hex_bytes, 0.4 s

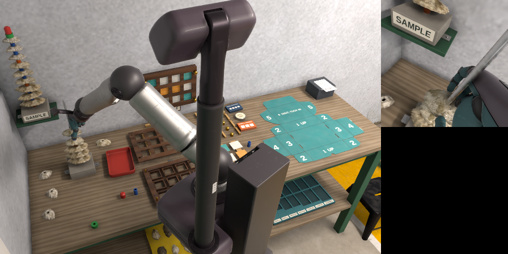R -490 941 1084, -27 96 -11, -39 0 92, 28, tips 16 18 107, 16 78 108, 6 45 63, -11 43 56, -22 41 51. Base. Camera 1152, 0 64 77, 100 -1 0

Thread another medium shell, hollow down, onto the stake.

7F07FA842800800800DBF800800800800800800800800800800800800800800800800800800
